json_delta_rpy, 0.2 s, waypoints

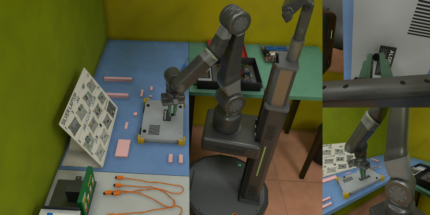R 332 99 64, 0 -1 -100, 91 42 0, 13. Base. Camera 95 1314 1151, 18 -74 -65, -97 -24 0

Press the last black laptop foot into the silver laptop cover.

{"arm": {"position": {"x": -30.0, "y": 47.5, "z": 0.8}, "rotation": {"roll": 0.5, "pitch": 0.3, "yaw": 0.0}, "grip": 0.08}, "base": {"forward": -0.2, "left": 0.1, "turn_left": 0.0}}
